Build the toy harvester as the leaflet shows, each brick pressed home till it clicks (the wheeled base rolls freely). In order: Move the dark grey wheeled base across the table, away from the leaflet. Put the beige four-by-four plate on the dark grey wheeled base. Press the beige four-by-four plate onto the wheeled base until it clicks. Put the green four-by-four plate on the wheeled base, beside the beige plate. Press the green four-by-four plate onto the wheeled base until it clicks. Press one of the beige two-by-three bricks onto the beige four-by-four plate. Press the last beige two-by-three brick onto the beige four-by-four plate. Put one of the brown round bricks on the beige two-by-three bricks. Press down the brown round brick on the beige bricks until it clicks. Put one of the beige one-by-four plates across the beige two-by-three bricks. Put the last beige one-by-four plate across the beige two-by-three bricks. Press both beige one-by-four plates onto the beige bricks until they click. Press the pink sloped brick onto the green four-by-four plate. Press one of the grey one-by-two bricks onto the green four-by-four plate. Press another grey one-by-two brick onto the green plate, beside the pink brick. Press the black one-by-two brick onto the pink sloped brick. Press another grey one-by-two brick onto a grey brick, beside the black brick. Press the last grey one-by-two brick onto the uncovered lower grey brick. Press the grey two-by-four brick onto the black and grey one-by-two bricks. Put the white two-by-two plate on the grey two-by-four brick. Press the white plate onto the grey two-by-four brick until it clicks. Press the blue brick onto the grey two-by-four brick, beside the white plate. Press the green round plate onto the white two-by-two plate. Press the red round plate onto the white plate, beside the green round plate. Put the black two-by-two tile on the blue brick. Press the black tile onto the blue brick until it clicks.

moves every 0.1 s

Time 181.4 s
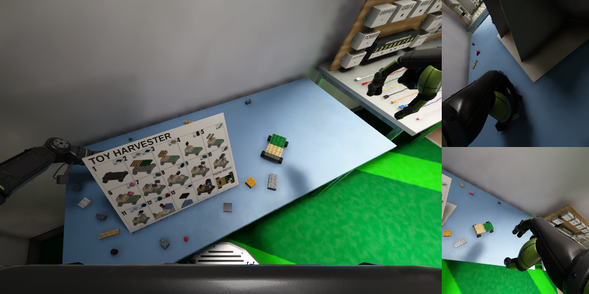C554 R587561324500600501483499599060t515509624i524584625m506584625r490540566l479539560e629528235 L393663333500600500405500469004t517467606i518440608m506457574r490460566l478461560e376581263 E500554

Lt500502500i500501500
Lt500500499i500501499m500500499l501499499
Lt501498498i501502498m500500497r500500497l501499498
Lt501496498i501504498l501500497
Lm500500497r500500497l500500497
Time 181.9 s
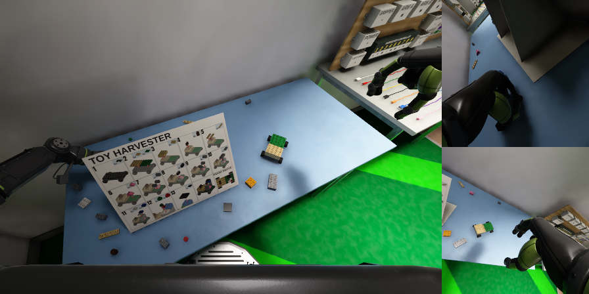C554 R587561324500600501483499599060t515509624i524584625m506584625r490540566l479539560e629528235 L393662333500600500405500469003t518467605i519441607m506457572r490460563l479461557e376581263 E500554

Li500504499m500500497r500500497
Lt500497499i500505498m500500497r500500497l500500498
Lt500496499i501506498m500500497r500500497l501499498
L500494499t500496498m500500497r500500497l501499498
L500485499
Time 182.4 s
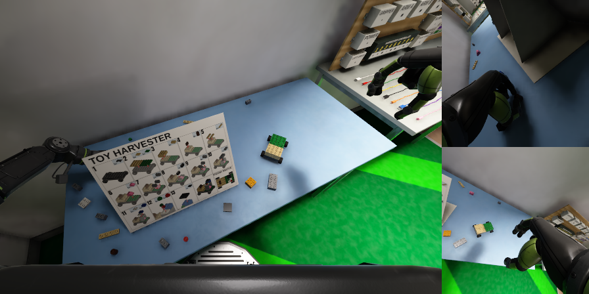C554 R587561324500600501483499599060t515509624i524584625m506584625r490540566l479539560e629528235 L393661333500600500405500469003t518467606i519441608m506457567r491460559l479460554e375580263 E500554

L500471500m500500497r500499498l500500498
L500458500
L500450499
L500448499m500499498r499499498l500499499
L500448500500500499500
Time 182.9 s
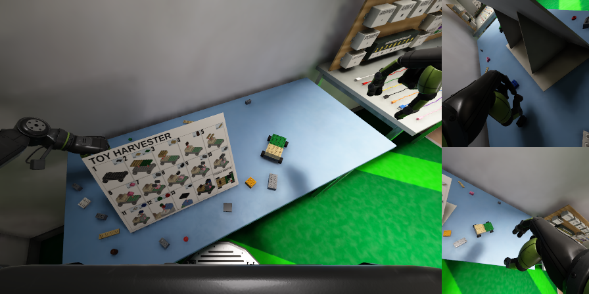C554 R587561324500600501483499599060t515509624i524584625m506584625r490540566l479539560e629528235 L393637333499600500405500469003t518467606i519441608m506456564r490459557l479459552e370570258 E500554

L501448500e493477493
L501448499e494478493
L500447499m500499499r500498499l500499499
L500447499
L501447500
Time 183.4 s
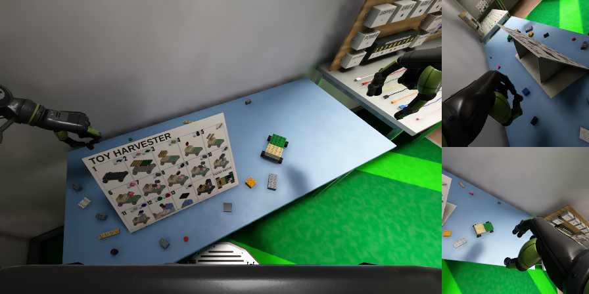C554 R587561324500600501483499599060t515509624i524584625m506584625r490540566l479539560e629528235 L393612333500600500405500469004t518467606i519441608m506455563r490457556l478458551e367560255 E500554

L500449500
L500453499
L500459499
L501468499
L501479499
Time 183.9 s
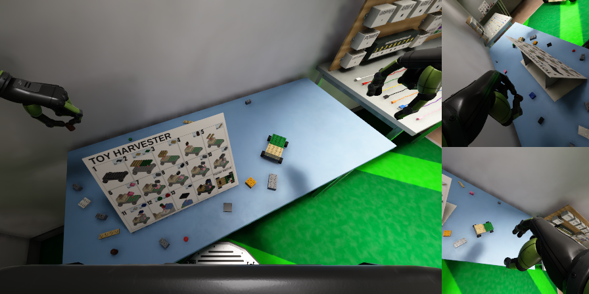C554 R587561324500600501483499599060t515509624i524584625m506584625r490540566l479539560e629528235 L393588333500600500405500469004t518467606i519441608m506455562r490457556l478458551e367557256 E500554

hold
hold
L500500499
hold
B500498502
B500491507
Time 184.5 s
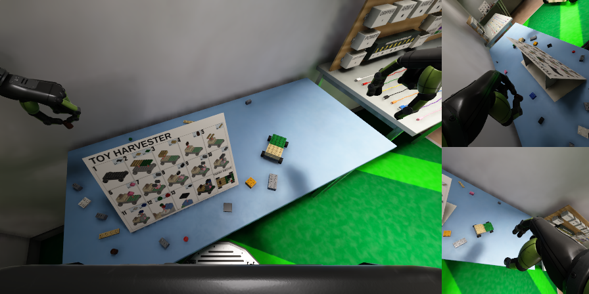C554 R587561324500600501483499599060t515509624i524584625m506584625r490540566l479539560e629528235 L393587333500600500405500469004t518467606i519441608m506455562r490457556l478458551e368556257 E500554

B500480515
B500469524
B500460531
B500453537
B500447542
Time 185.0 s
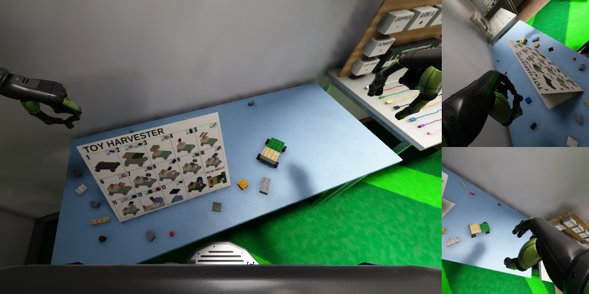C554 R588561324500600501483499599060t515509624i524584625m506584625r490540566l479539560e627529233 L394587333500600500405500469004t518467606i519441608m506455562r490457556l478458551e365556260 E500554

B500442547
B501439549
B501438549
B501438548
B501441547
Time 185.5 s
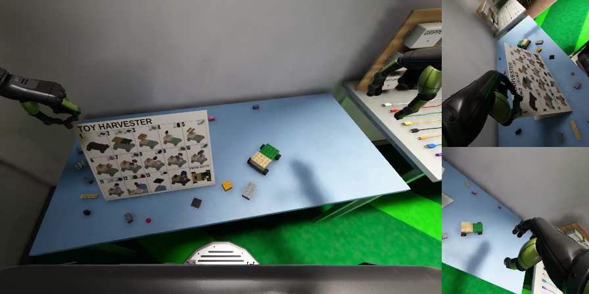C554 R587561324500600501483499599060t515509624i524584625m506584625r490540566l479539560e626528233 L393587333500600500405500469004t518467606i519441608m506455562r490457556l478458551e365556260 E500554

B501446544
B501452538
B500459532
B500468526
B499478518
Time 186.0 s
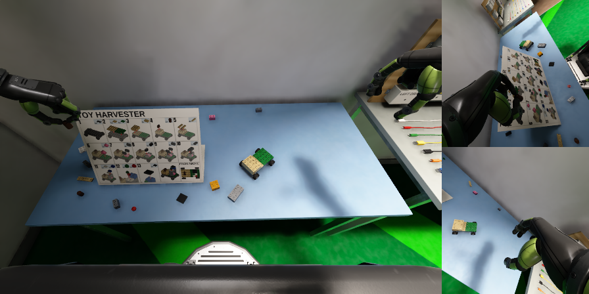C554 R587562324500600501483499599060t515509624i524584625m506584625r490540566l479539560e627527234 L393587333500600500405500469004t518467606i519441608m506455562r490457556l478458551e365556258 E500554

B499488509
hold
hold
hold
hold
